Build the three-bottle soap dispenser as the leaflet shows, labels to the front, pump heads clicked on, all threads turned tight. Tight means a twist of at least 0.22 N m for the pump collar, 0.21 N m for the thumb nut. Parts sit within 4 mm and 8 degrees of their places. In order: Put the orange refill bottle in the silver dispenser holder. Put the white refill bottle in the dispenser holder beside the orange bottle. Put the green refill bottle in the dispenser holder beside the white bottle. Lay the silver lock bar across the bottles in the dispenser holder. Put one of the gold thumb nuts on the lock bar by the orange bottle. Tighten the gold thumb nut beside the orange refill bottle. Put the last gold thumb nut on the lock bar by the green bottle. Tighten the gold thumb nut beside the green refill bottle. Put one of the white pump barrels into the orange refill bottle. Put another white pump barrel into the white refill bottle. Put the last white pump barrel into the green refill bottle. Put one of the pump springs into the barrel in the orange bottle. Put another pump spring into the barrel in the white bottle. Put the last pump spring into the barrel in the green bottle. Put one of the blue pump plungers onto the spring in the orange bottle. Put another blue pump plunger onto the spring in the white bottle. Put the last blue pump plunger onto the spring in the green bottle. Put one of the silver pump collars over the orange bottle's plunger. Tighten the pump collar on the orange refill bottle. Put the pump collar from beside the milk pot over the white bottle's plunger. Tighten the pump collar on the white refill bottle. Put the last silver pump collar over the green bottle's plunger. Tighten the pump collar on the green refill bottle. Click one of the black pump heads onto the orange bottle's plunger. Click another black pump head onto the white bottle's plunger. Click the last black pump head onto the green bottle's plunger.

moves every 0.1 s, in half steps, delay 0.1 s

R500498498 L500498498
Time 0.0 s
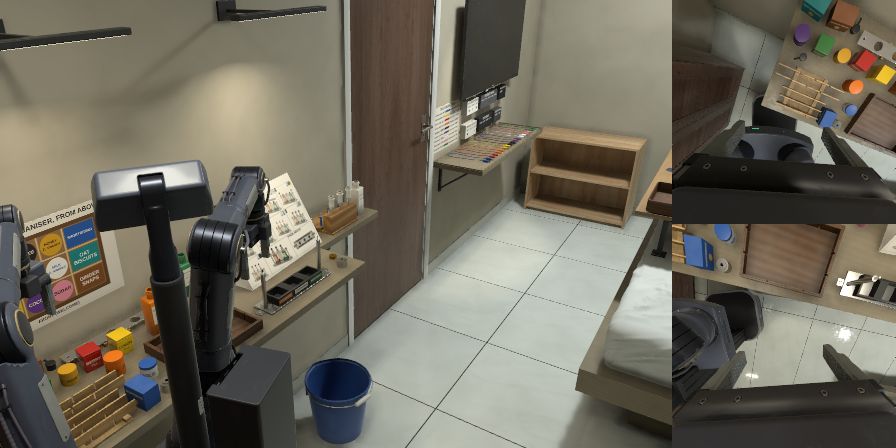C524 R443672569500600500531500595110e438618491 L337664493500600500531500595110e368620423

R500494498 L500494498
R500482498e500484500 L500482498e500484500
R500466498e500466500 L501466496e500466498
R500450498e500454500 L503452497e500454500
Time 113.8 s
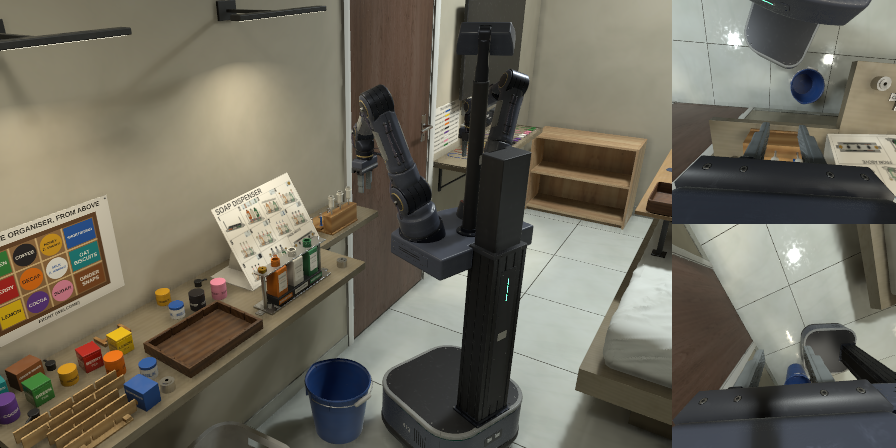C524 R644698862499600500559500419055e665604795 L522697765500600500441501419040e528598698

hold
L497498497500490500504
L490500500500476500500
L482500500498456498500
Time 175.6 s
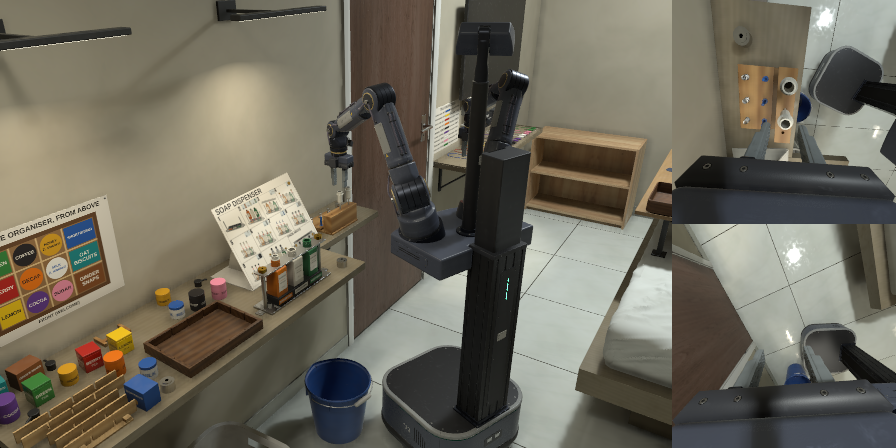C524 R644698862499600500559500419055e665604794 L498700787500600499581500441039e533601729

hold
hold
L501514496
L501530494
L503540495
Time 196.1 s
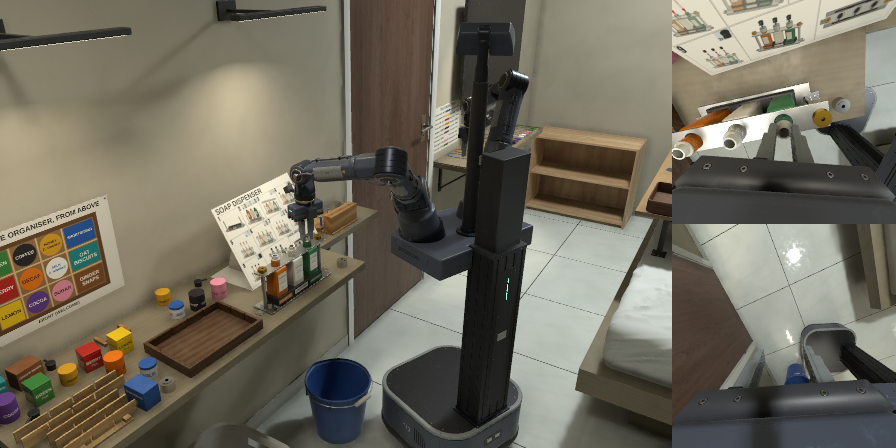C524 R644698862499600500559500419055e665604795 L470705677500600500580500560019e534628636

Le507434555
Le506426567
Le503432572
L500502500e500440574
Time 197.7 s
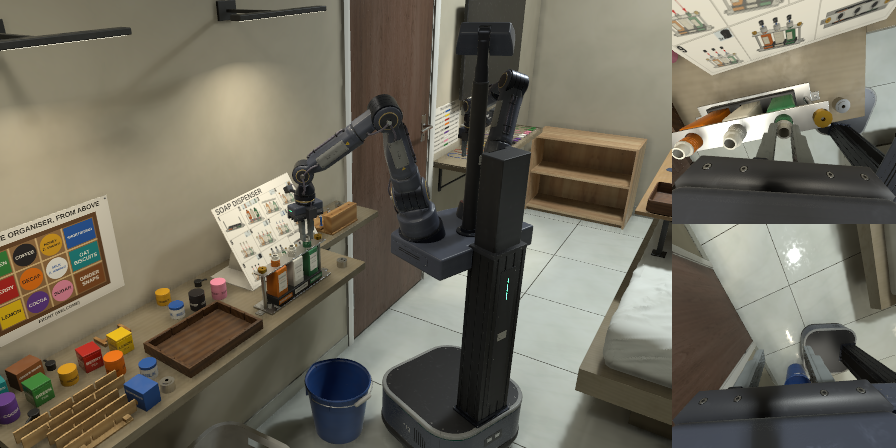C524 R644698862499600500559500419055e665604795 L469705676500600500580500560019e533601675

hold
hold
L502500500500500500513
hold
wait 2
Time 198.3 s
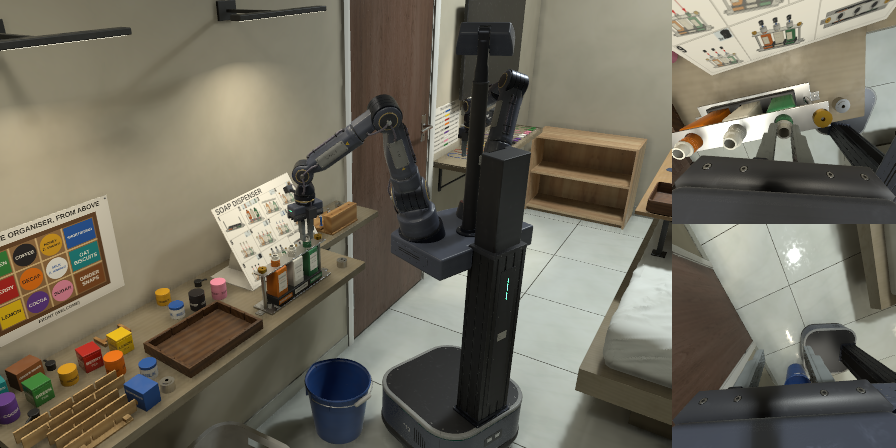C524 R644698862499600500559500419055e665604795 L469705677500600500580500560019e533601674

hold
hold
L500498498
L500488498
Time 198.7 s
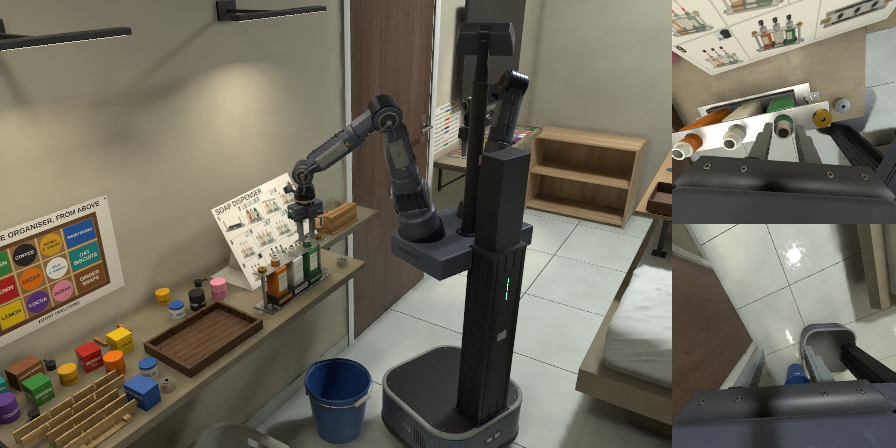C524 R644698862499600500559500419055e665604795 L469705677500600500580500560032e533601674

L502472498500500500497
L504452511
L506438530500504500500e507470655
L506452565500510500500e510482641
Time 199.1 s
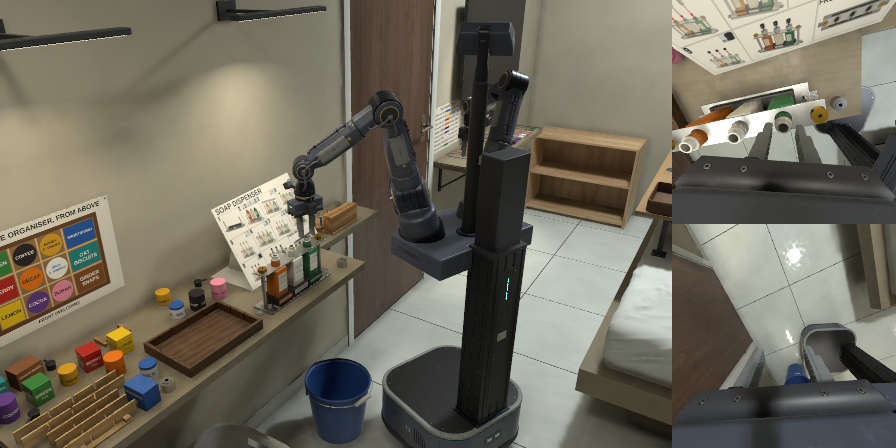C524 R644698861500600500559500419055e665604795 L470700677500600500580500560032e534597684

L507478600502518500500e518492596
L511506619502520500500e516498557
L511514627500522500500
L513516628500522500500
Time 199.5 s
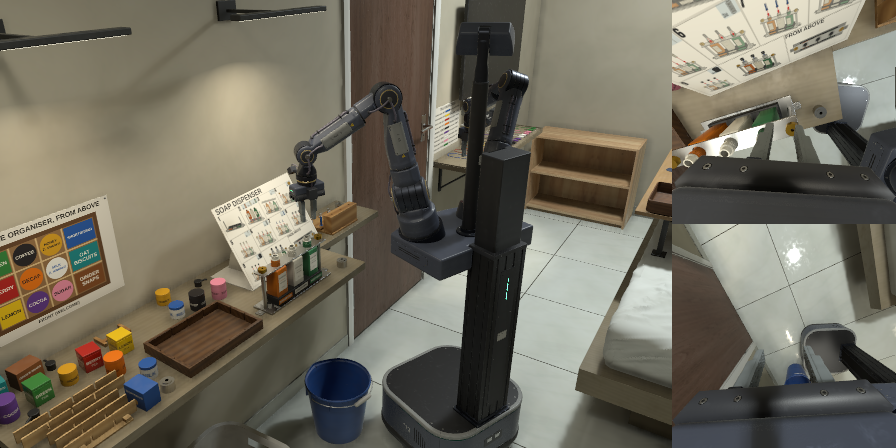C524 R644698862500600500559500419055e665604795 L471695695500600500586500551029e537595707

L512516625500520498500
L511518627502520498500
L511518627502522500500e500512564
L511516627502522500500
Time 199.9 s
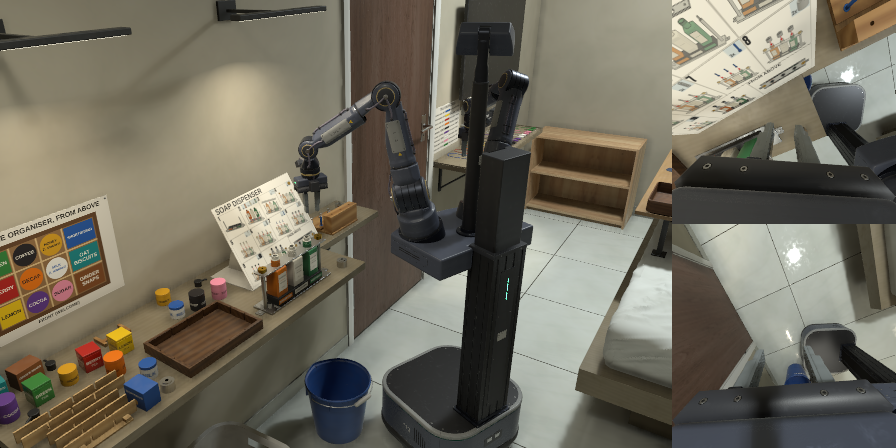C524 R644698862499600500559500419055e665604795 L473698722501600499593500538029e538596717

L509516627500522500500
L505516626502518500500
L501516627502516500500e498532575
L492514623502512500500e493540578
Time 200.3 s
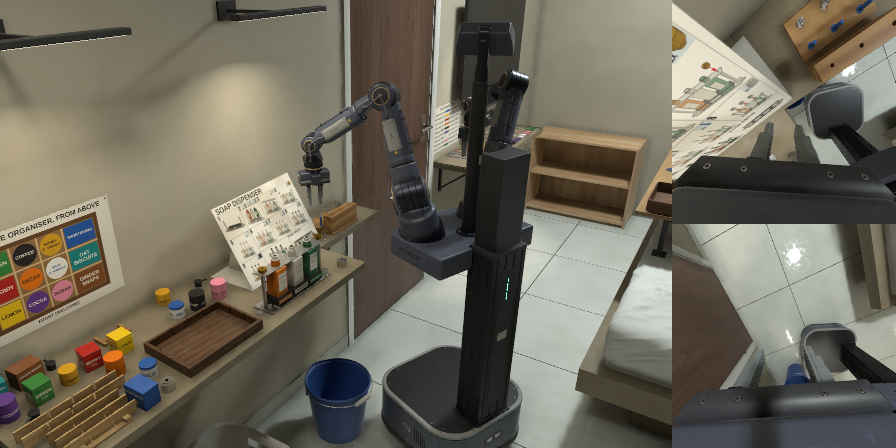C524 R644698862499600500559500419055e665604795 L475702748500600499597500524029e538600731

L481514623502508500500e486546581
L476516622502504500500
L473520623502504500500
L476536601
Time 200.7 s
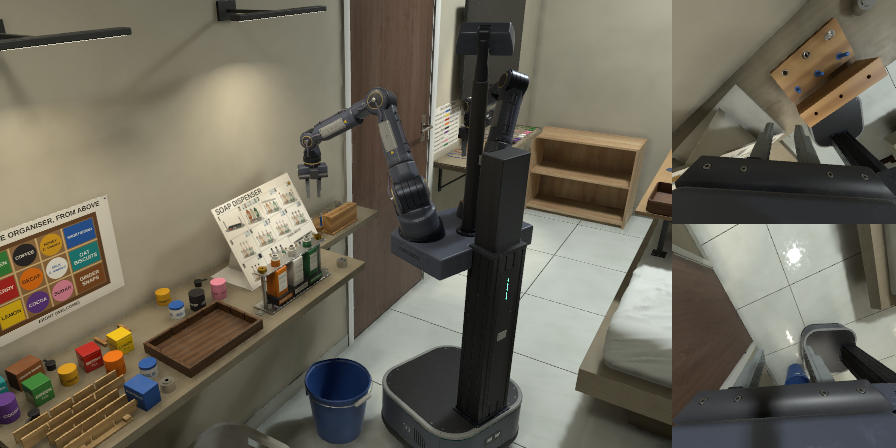C524 R644698862499600500559500419055e665604795 L472705774500600499598500517029e535609748

L483556568
L491574533
L495586511e482548535
L496578499
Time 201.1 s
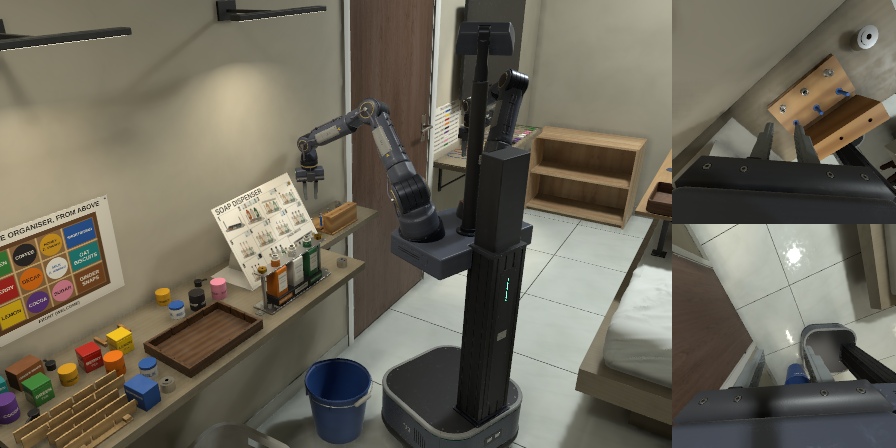C524 R644698862499600500559500419055e665604794 L468716790501600499599499516029e530621758

L499560496
L499534496
hold
hold
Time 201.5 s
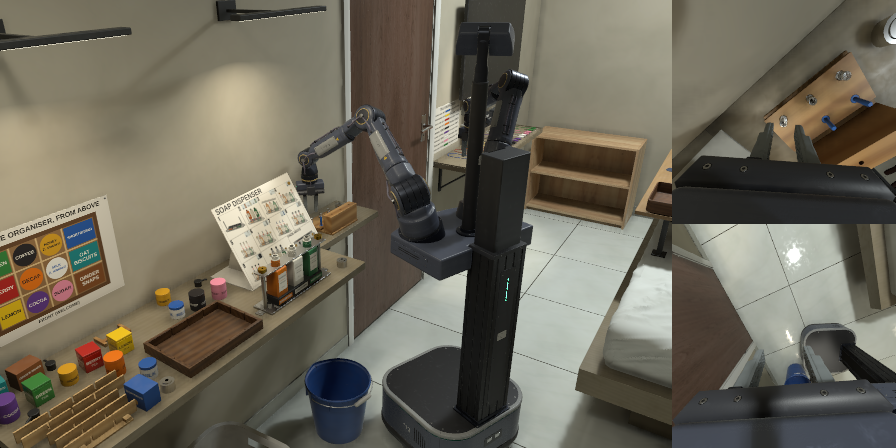C524 R644698862499600500559500419055e665604794 L468729790500600500599500516029e527627762

hold
L500514498
L501530496500502500500
L501538494
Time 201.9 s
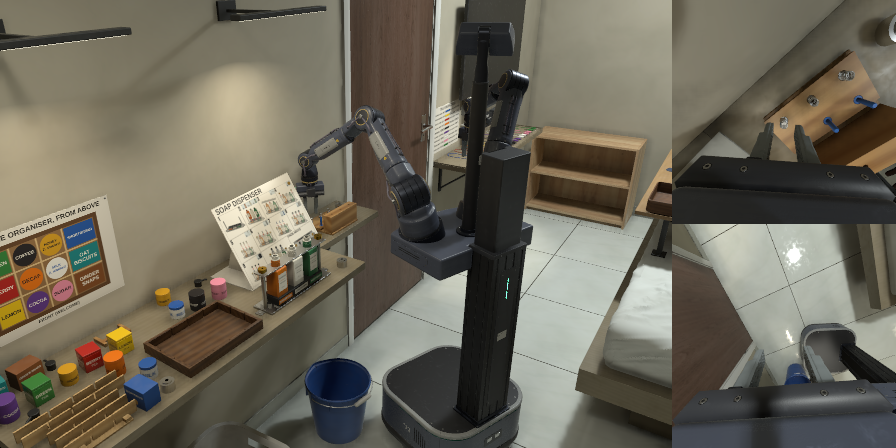C524 R644698862499600500559500419055e665604794 L468732790500600500599500516029e527627763

L501534496500500500471
L501522496500500500500
hold
hold
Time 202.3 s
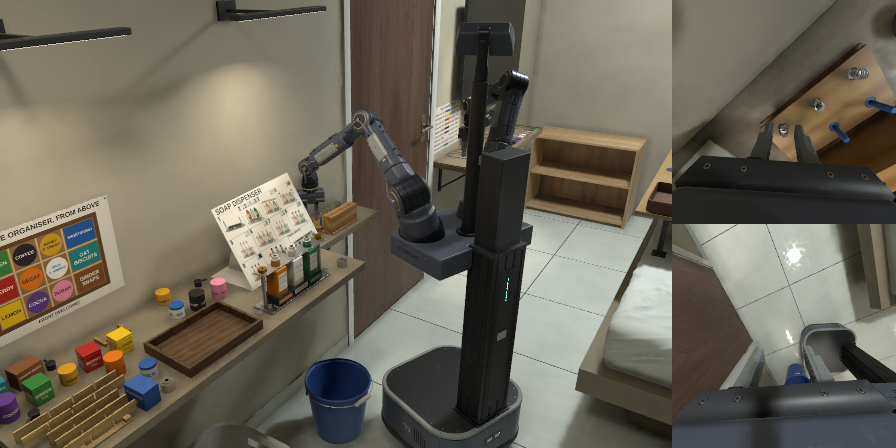C524 R644698862499600500559500419055e665604794 L468738790500600500599500516028e525631764

hold
hold
L500496498
L500478498
L500458498
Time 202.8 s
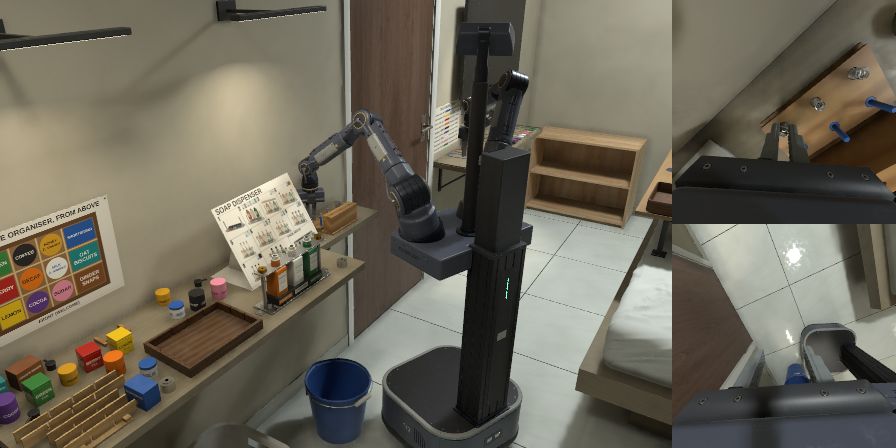C524 R644698862499600500559500419055e665604794 L468737790500600500599500515012e525631764

L500432498e521468486
L503414495e527460481
L510404482e529450470
L519414459e532442458
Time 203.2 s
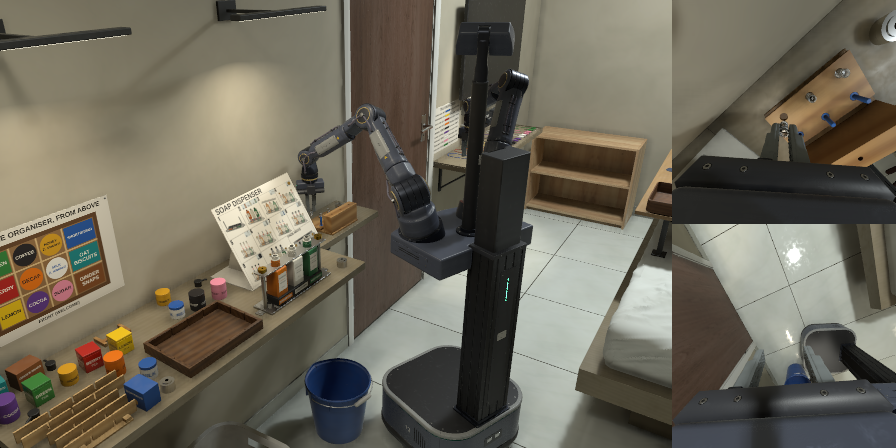C524 R644698862499600500559500419055e665604794 L468725790500600500599500515012e528624761

L537438426e537434445
L549460396e540430431
L553472377e537432422
L547474369500496500500e533438415
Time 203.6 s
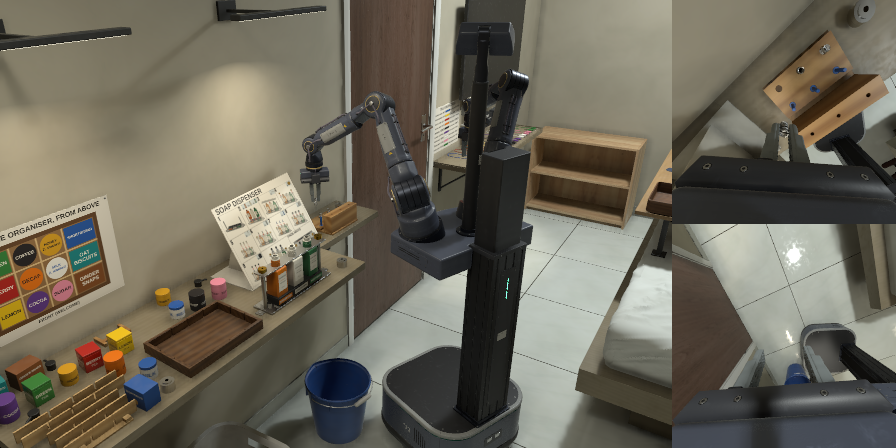C524 R644698862499600500559500419055e665604794 L475711777500600500599500516012e536611750

L522476370498490500500
L496476366498486500500
L474474367498482500500
L463474367498478500500e483484439
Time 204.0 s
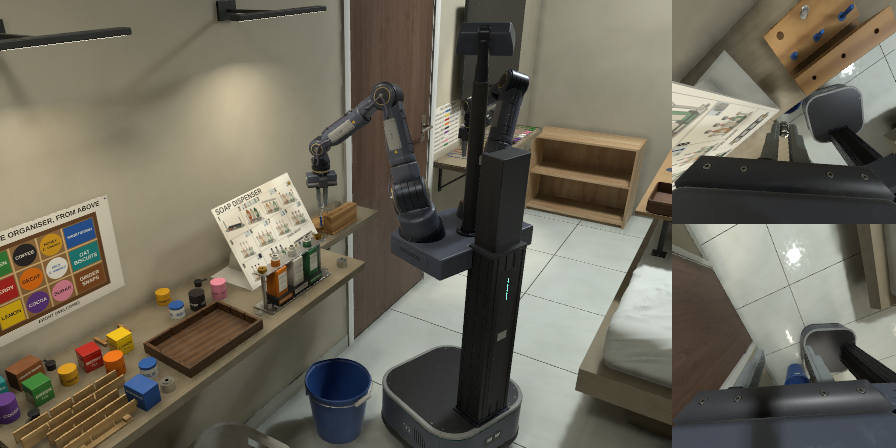C524 R645698862499600500559500419055e665604795 L480706750500600500598500521012e540600732

L457476368498478500500e480490449
L456474365500478500500e477494448
L457474368500478500500
L457474368498478502500
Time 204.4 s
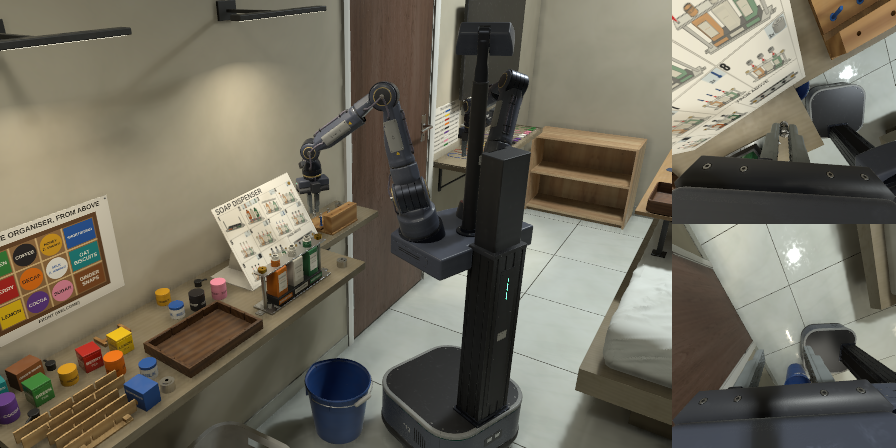C524 R644698862499600500559500419055e665604795 L473701724500600500594499535012e536597719

L457474368498476502500
L458476372500478500500
L457474368500478500500e457512472
L457474368500478500500e450518485
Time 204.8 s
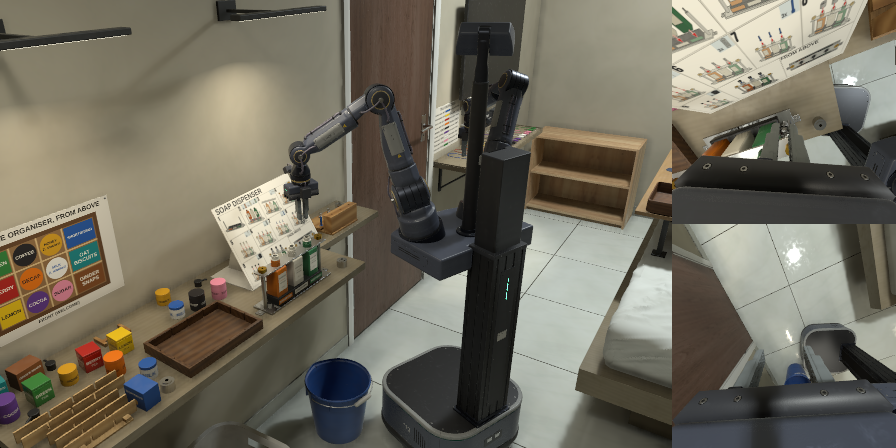C524 R644698862499600500559500419055e665604795 L464696697500600500587500550012e530597709

L457474368498476502500e440526493
L459476370498478502500e432534491
L461476371500478502500e423542487
L461478371500478500500
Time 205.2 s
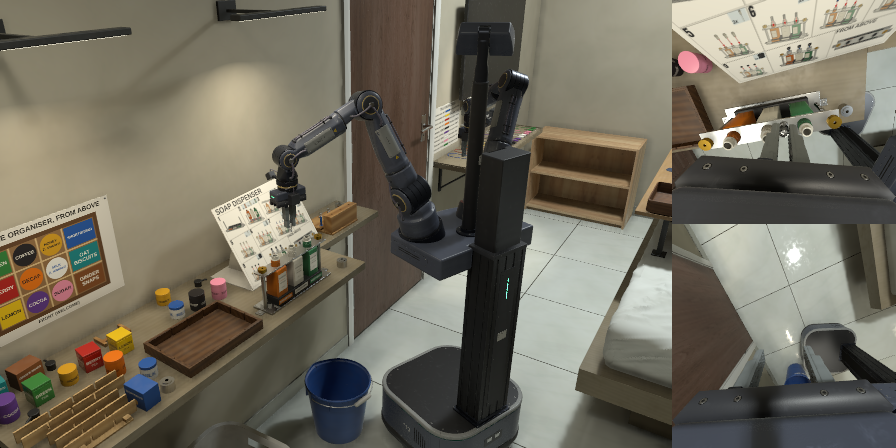C524 R644698862499600500559500419055e665604795 L455691671500600500578500563012e518602706

L464496382500480500500
L469516397500482502500
L481534435500488502500
L494540470
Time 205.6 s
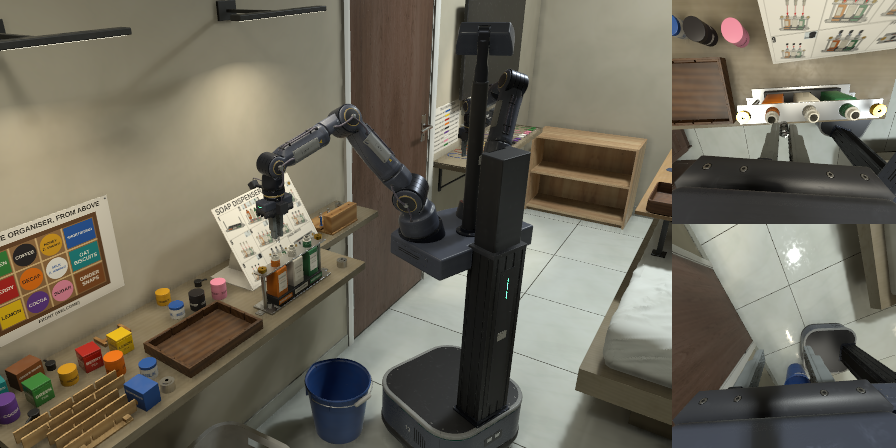C524 R644698862499600500559500419055e665604795 L447690647500600500568499573012e502614700

L501528494
hold
hold
hold
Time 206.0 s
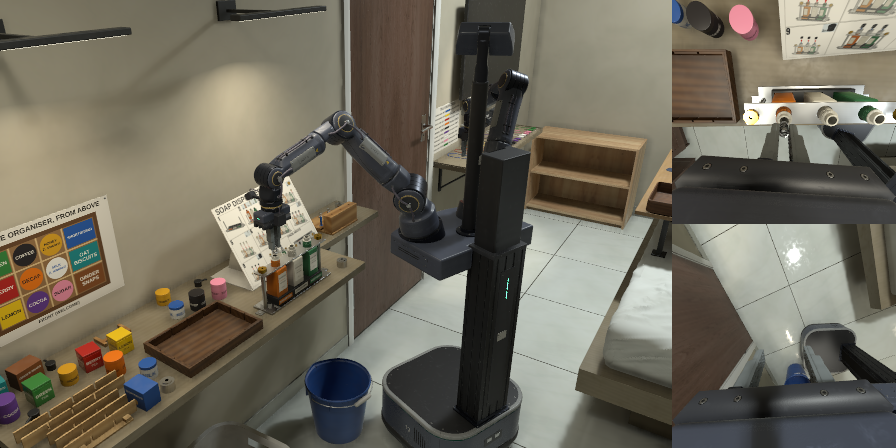C524 R644698862500600500559500419055e665604795 L446696644500600500567500575012e498617699

hold
L502502498
L502506500
L500510500
L500510498
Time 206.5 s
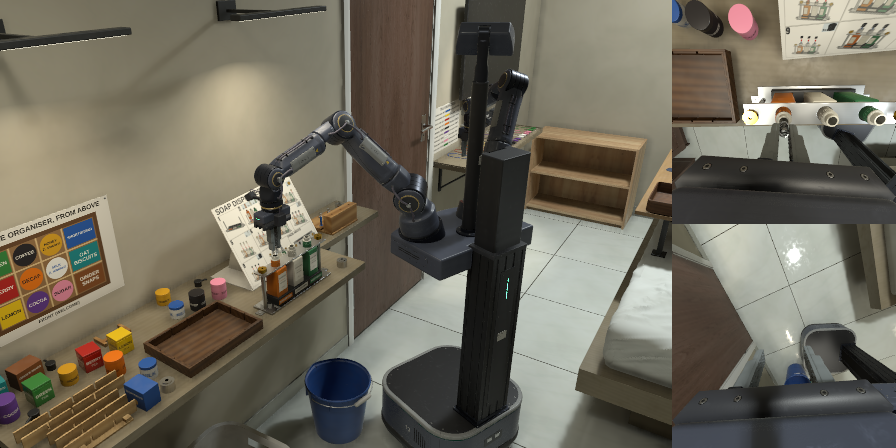C524 R644698862500600500559500419055e665604795 L446697644500600500567500575012e498617699

L502512498
L502512498
L502498498
hold
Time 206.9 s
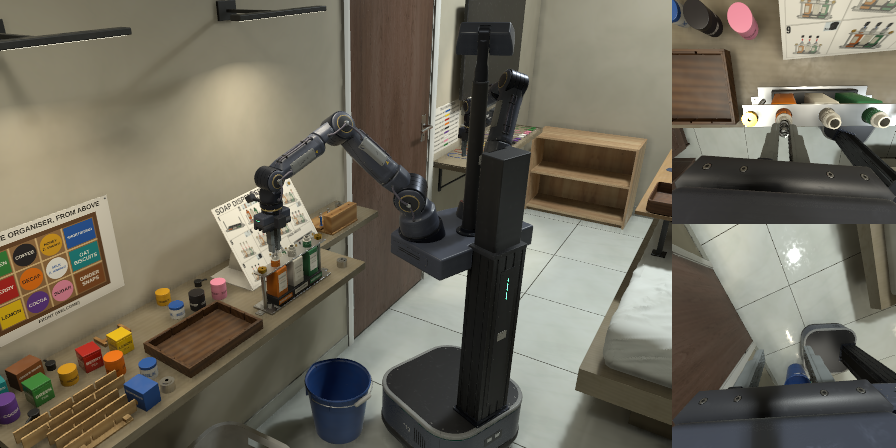C524 R644698862499600500559500419055e665604795 L446698644500600499567501575012e497618699

hold
hold
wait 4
L502494500
hold
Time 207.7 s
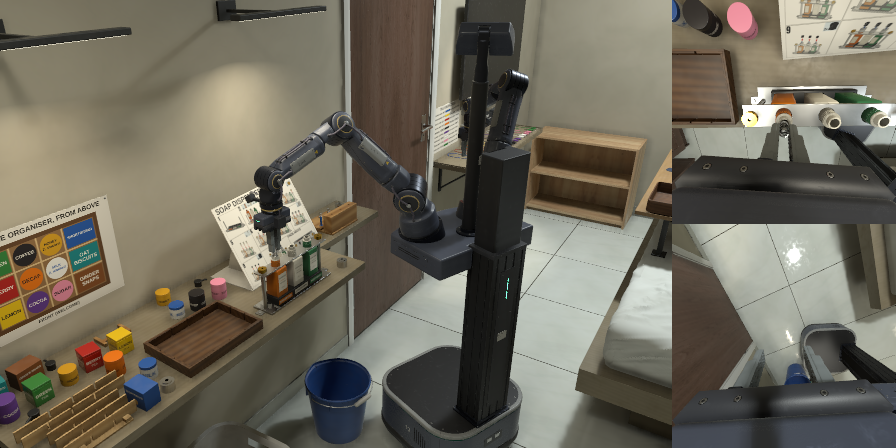C524 R644698862500600500559500419055e665604795 L446698644500600500567500575012e497618699

L502494500
L502500500
L502506500
L502510498
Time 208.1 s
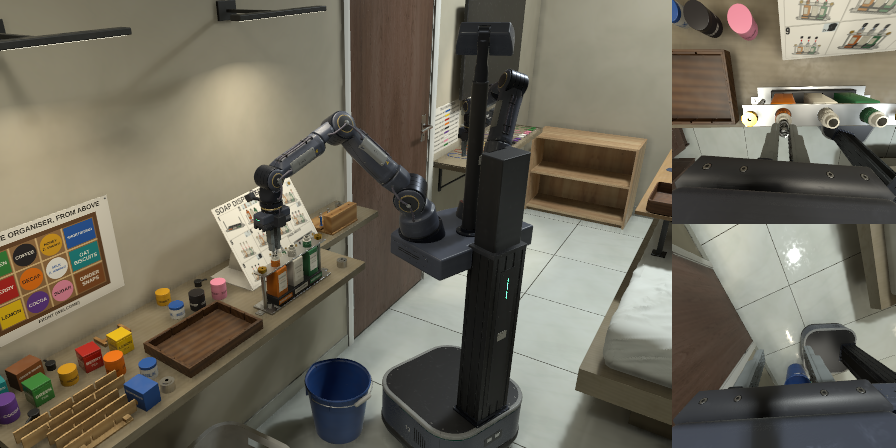C524 R644698862500600500559500419055e665604795 L446697644500600500567500575012e498617699

L502512498
L502512498
L502510498
L502510498
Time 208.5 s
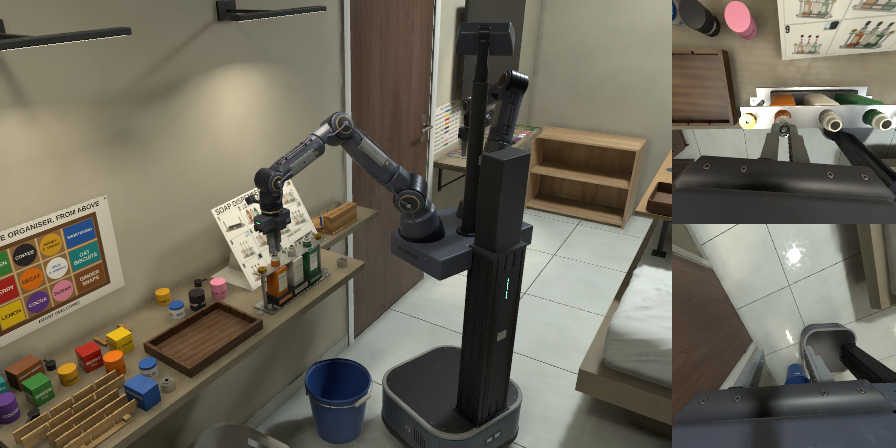C524 R644698862500600500559500419055e665604795 L446700644500600500567500575012e497618699

L502510498
L502508498
hold
hold
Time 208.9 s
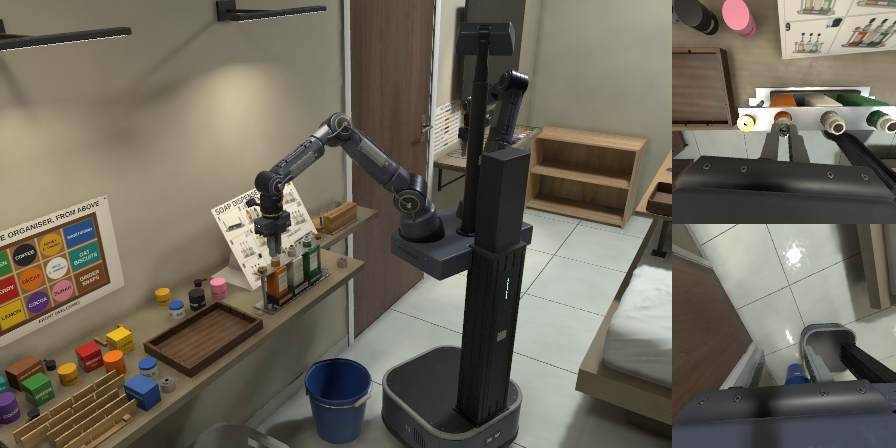C524 R644698862500600500559500419055e665604795 L446702644500600500567500575012e497619699

hold
L502500500500500500513
hold
hold
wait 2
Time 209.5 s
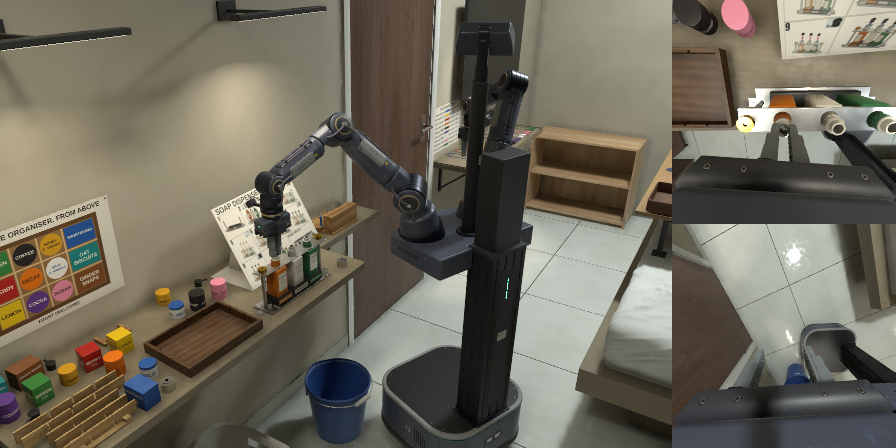C524 R644698862500600500559500419055e665604795 L446702644500600500567500575012e496619699

hold
L502488498
L502470498
L507454516500506500504
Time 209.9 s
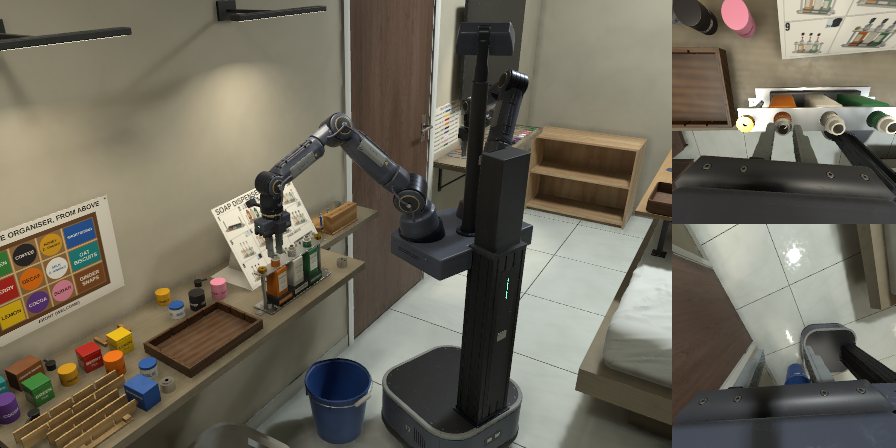C524 R644698862500600500559500419055e665604795 L446702644500600500567500575025e497619699

L513448542500514500500
L522460576500522500500
L530486605500530500500e568446533
L535506620500534500500e574450528
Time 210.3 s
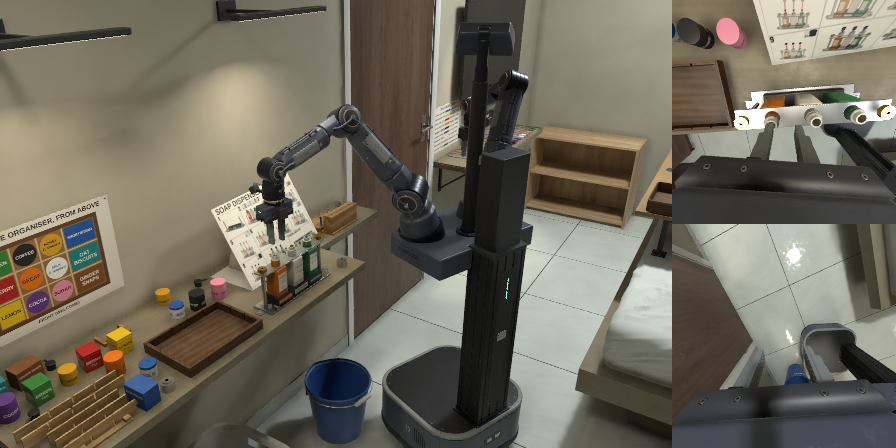C524 R644698862500600500559500419055e665604795 L448693653500600500573500568029e505611702

L538512627502538500500e574454516
L536512625502538500500e569460503
L536512627500538498500
L535512628500536498500
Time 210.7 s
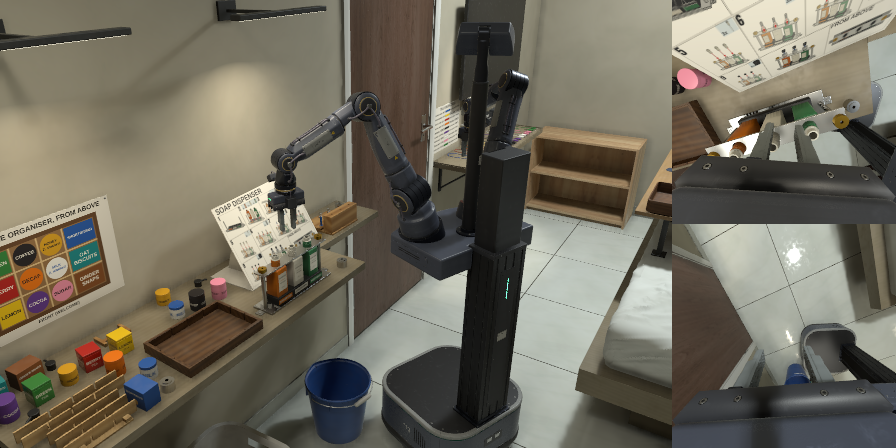C524 R644698862500600500559500419055e665604795 L455695678499600500588501548029e520601705

L536512627500536500500
L536512627502538500500
L534512624500538500500
L534512624500536498500e515498536
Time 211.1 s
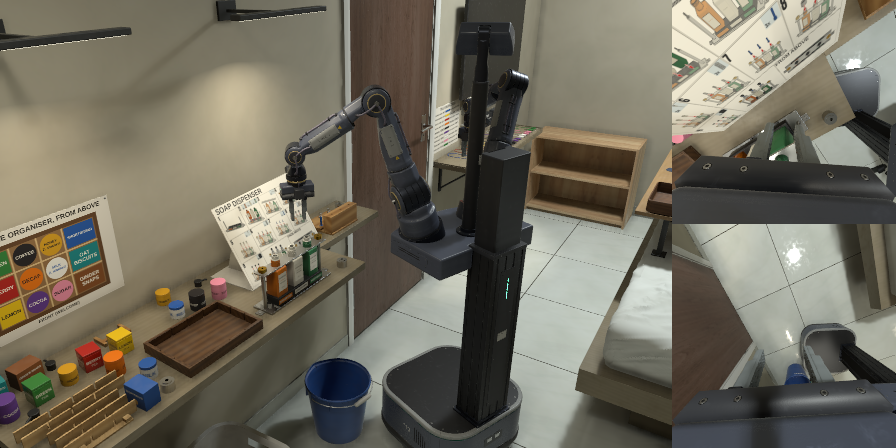C524 R644698862500600500559500419055e665604795 L462698704500600500597501523029e529597705

L536512627500538500500e512500548
L537512623502536500500e510502549
L536512625502536500500e509506553
L534512626502536498500e505512561
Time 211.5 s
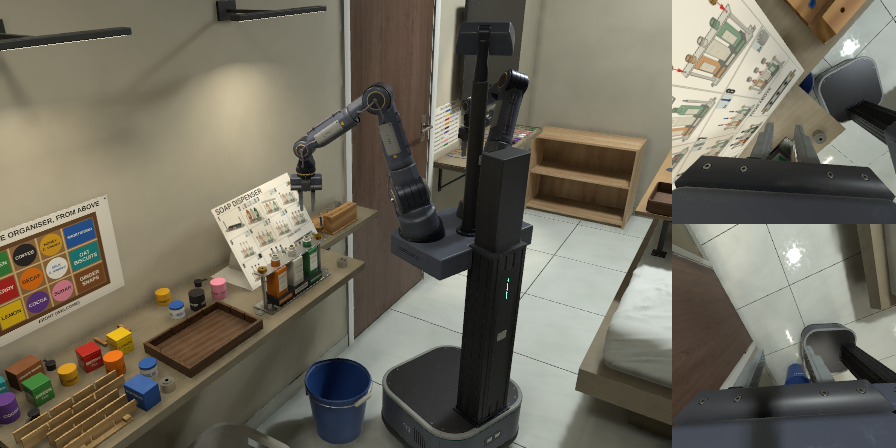C524 R644698862500600500559500419055e665604795 L469700730500600499600500497029e531597714

L530512627500534500500
L524512624500528500500
L519512627502520500500
L511510627502512498500
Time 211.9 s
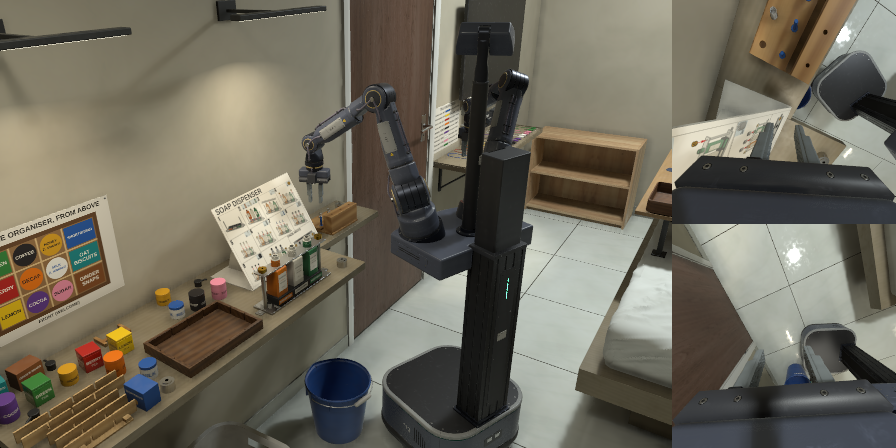C524 R644698862499600500559500419055e665604795 L475703757500600499596500474029e533600727

L504510630502508498500
L503512629502506500500e497550587
L501514625502506500500e498556585
L501528609
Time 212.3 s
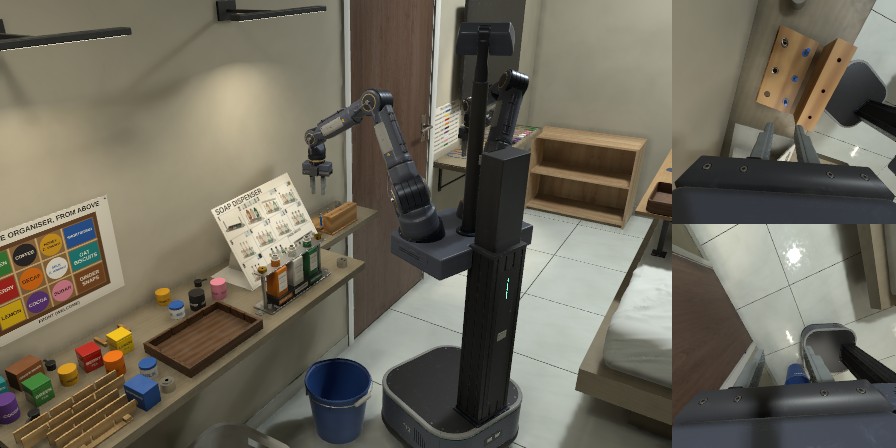C524 R644698862499600500559500419055e665604794 L477706784500600499594500467029e532608744

L501552582502502500500
L498574545
L499584516
L498580500
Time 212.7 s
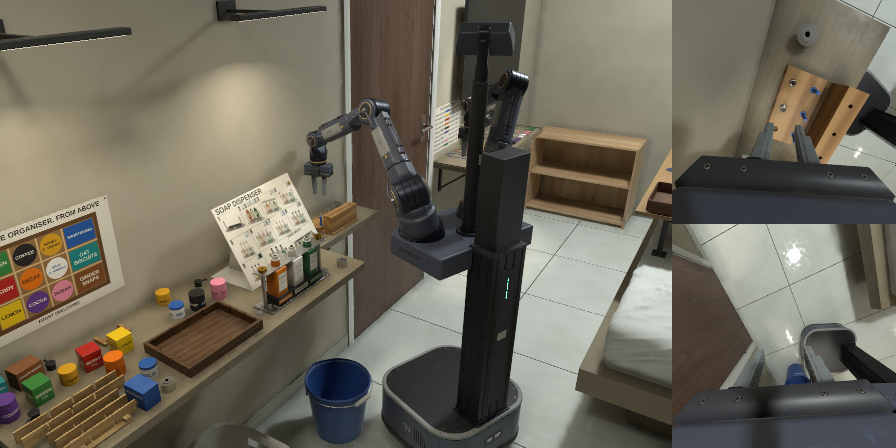C524 R644698862499600500559500419055e665604794 L477715802500600500593500465029e530620757

L499562496
L499540496
hold
hold
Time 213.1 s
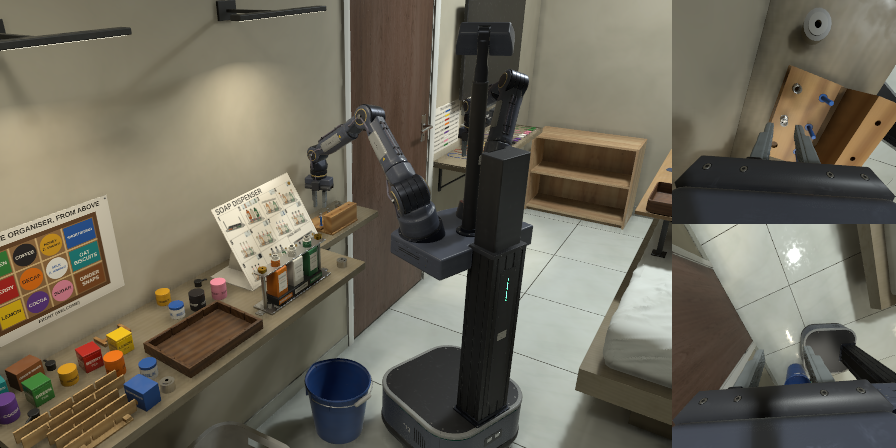C524 R644698862499600500559500419055e665604794 L477729802500600500594500465029e527625761

hold
L500498498
L500508498
L500522498500502500500
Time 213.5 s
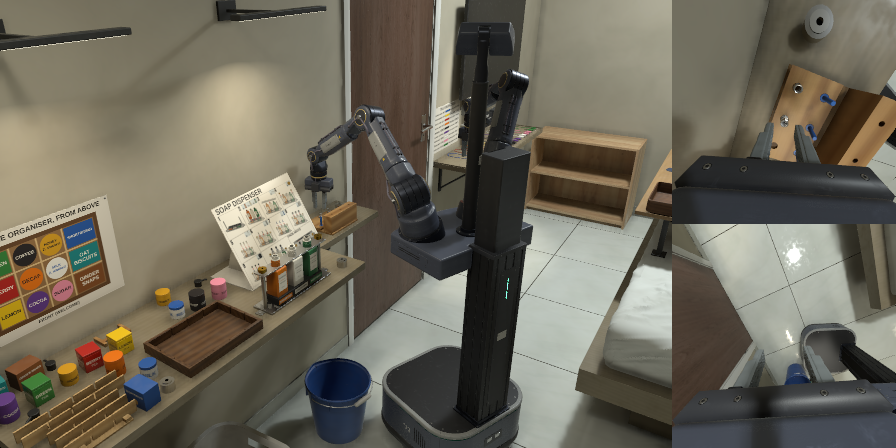C524 R644698862499600500559500419055e665604794 L477730802500600500594500465029e527626761

L501534496e496522518
L501538496
L501530496500500500471
L501514496
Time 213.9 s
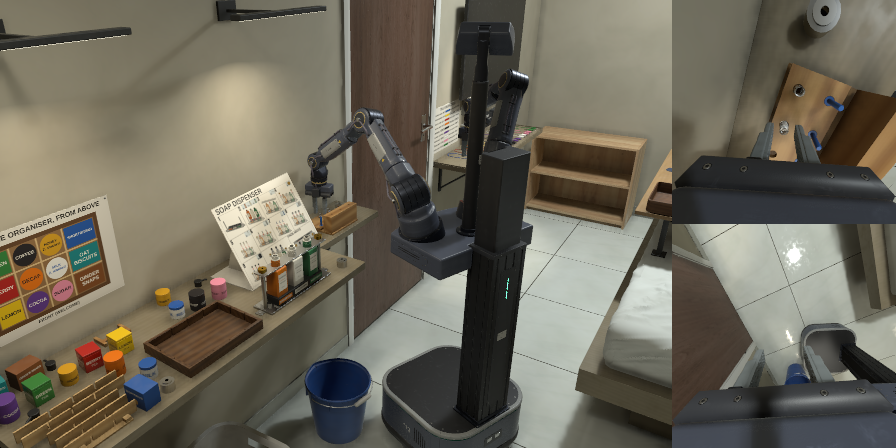C524 R644698862499600500559500419055e665604794 L477737802500600500593500464029e526629764

hold
hold
hold
hold
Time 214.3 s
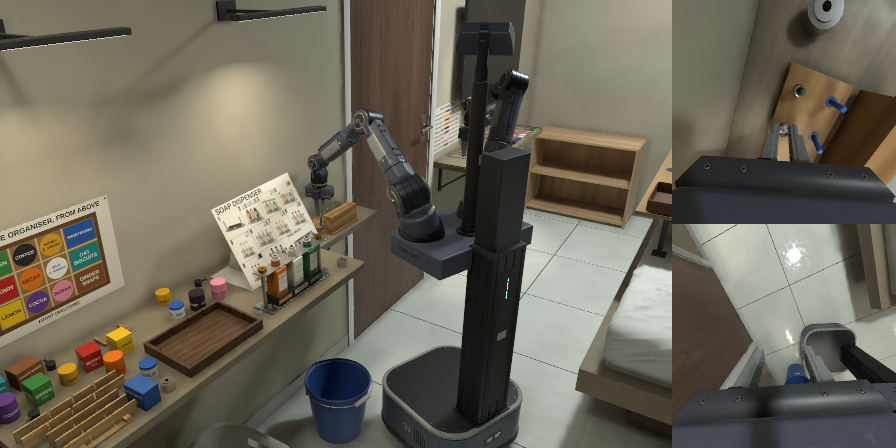C524 R644698862499600500559500419055e665604794 L477737802500600500593500464013e525630764

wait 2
L500490498
L500472498
L500448498
L501426496
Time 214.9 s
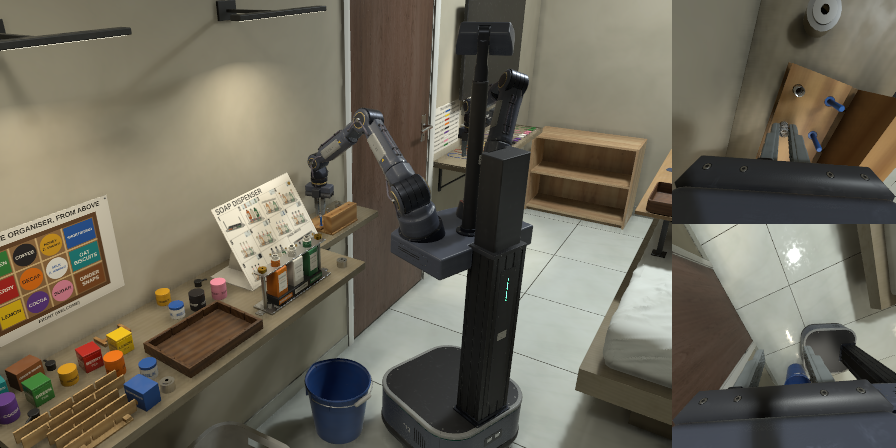C524 R644698862499600500559500419055e665604794 L477735802500600500593500464012e526628763

L501414488
L500412473500498500500
L502428443e518448455
L504446407498496500500
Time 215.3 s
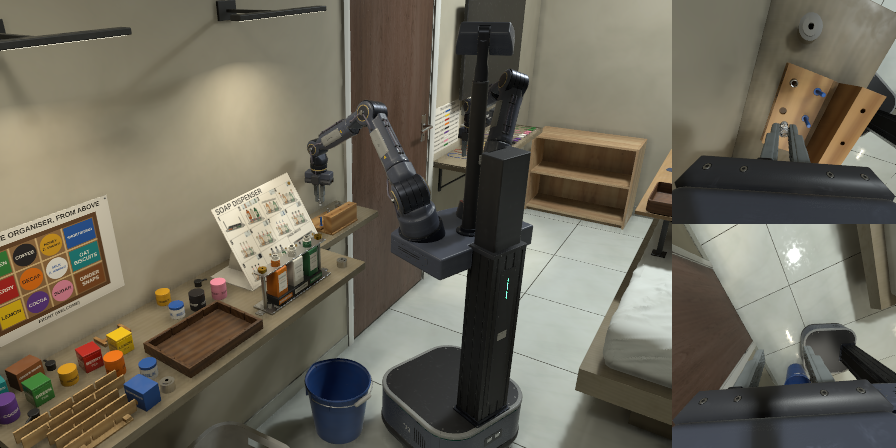C524 R644698862499600500559500419055e665604794 L477719800500600500593500464012e529619757

L508464381498496500500
L508474371500494500500
L504476368500492500500
L500476369498488500500e509458420
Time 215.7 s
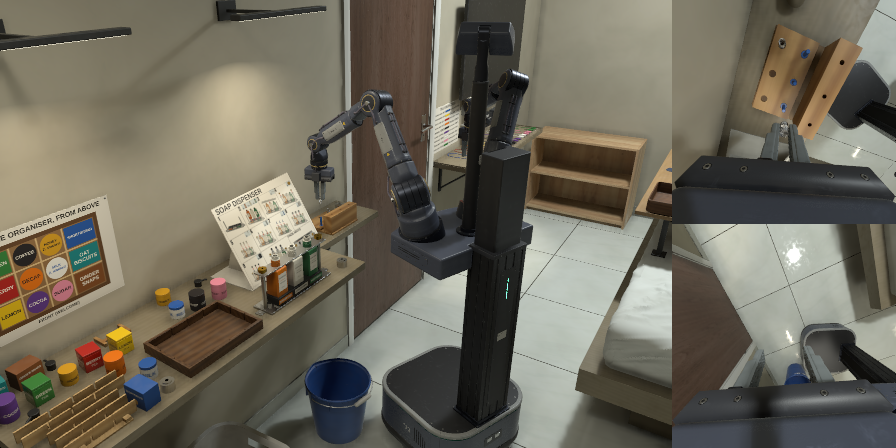C524 R644698862499600500559500419055e665604795 L479711778500600500594500467012e532607742

L493474372498482500500e508466424
L487474372498474500500e506472426
L478474374500468500500e502478427
L474474376500464500500e501484431
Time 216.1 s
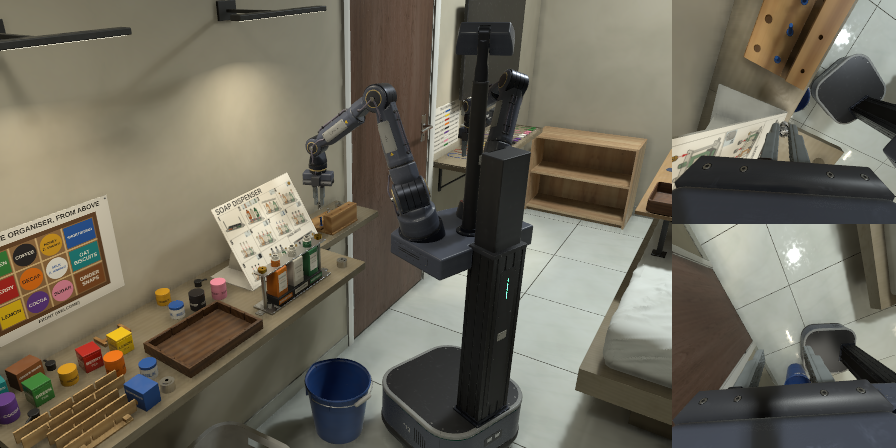C524 R644698862499600500559500419055e665604795 L478706752500600500598500479012e533599725

L472472373498462500500e501486431
L473472371498462500500e501490431
L474472374498462500500e502494435
L474472374500462500500e501496439
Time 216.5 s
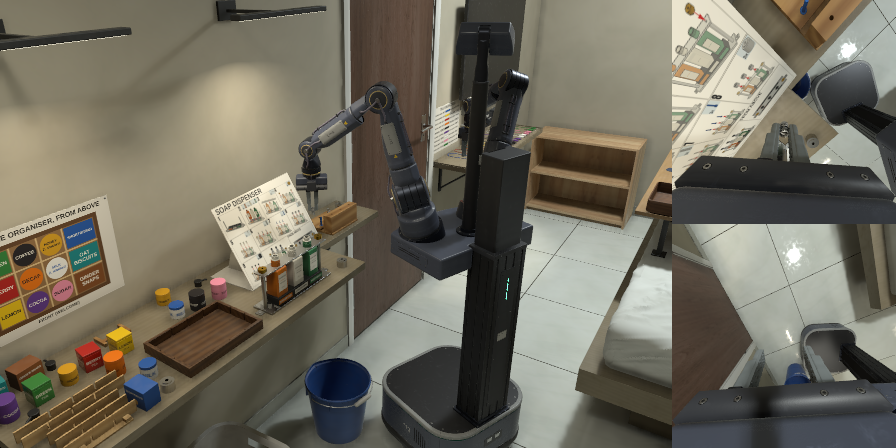C524 R644698862499600500559500419055e665604795 L472700727500600500600500505012e534596709

L474472376500462500500e502498445
L472472375498462500500
L474474376498462500500
L474472376498462502500
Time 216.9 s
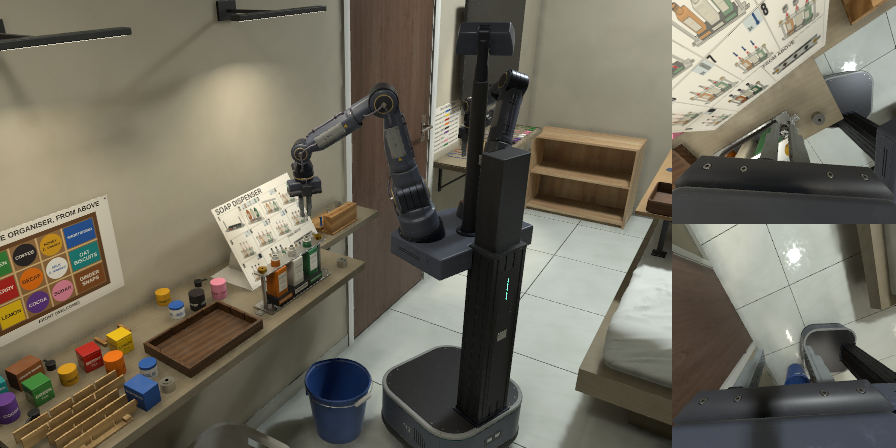C524 R644698862499600500559500419055e665604795 L467695701500600501595499532012e534596697

L474472374500462502500
L474472374500462500500
L476486382498466500500
L479508397498470500500
